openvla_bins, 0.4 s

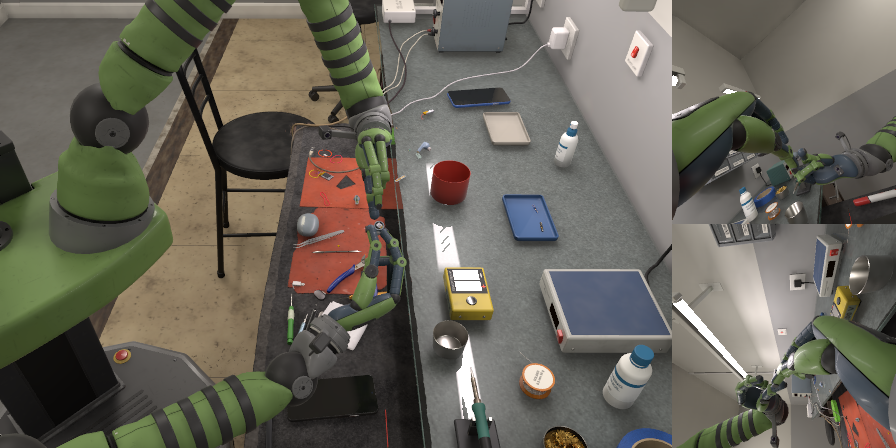R 61 19 923, 8 -97 22, 97 12 19, 0, tips 17 34 146, 16 55 144, 6 34 76. L 63 -29 937, 7 95 -29, -4 29 95, 13, tips 16 -21 147, 15 -64 144, 5 -33 82. Camera 895, 0 -73 -68

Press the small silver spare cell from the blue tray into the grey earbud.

128 128 128 128 128 128 0 128 128 128 128 128 128 128 128 128 130 141 124 128 128 128 20 128 125 128 128 129 128 129 128 127
